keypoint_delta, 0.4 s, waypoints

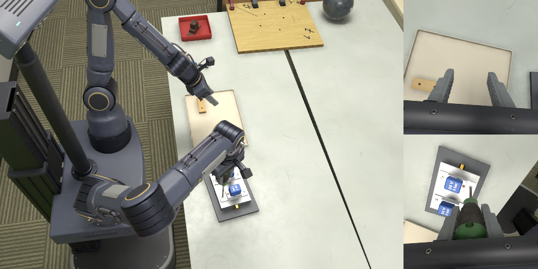R 68 1025 565, 0 100 0, -75 0 -67, 31. L 37 1054 922, 54 84 8, 26 -8 -96, 51. Base. Camera 1220, 0 82 58, 100 0 0

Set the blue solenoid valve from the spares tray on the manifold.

R498502500483500463519499538 L500500500 B500500500
